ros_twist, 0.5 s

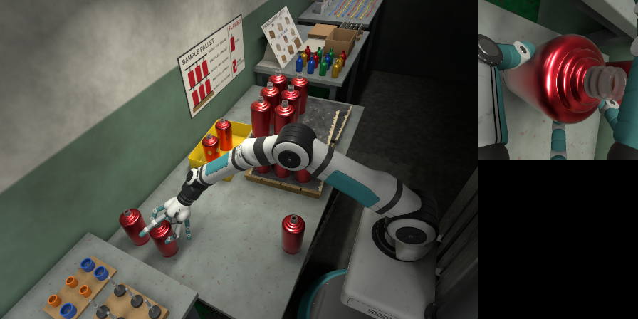R 805 205 120, 39 58 -71, 83 -56 0, 75, tips 0 -50 146, 101 -32 138, 26 37 146, -24 33 146, -101 -33 139. Base. Camera 209 583 1040, 38 -62 -69, -89 -46 -8

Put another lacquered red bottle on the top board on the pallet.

twist: {linear: {x: -0.012, y: -0.008, z: 0.071}, angular: {x: 0.00, y: -0.01, z: -0.02}}
gripper: {position: 0.060}
thumb: {thumb_x: 0.000, thumb_y: 0.000, thumb_z: 0.000}
index: {index_x: -0.013, index_y: 0.004, index_z: 0.006}
middle: {middle_x: 0.000, middle_y: -0.002, middle_z: -0.001}
ring: {ring_x: 0.000, ring_y: 0.000, ring_z: 0.000}
little: {little_x: 0.000, little_y: 0.000, little_z: 0.000}
cmd_vel: {linear: {x: 0.000, y: 0.000}, angular: {z: 0.000}}
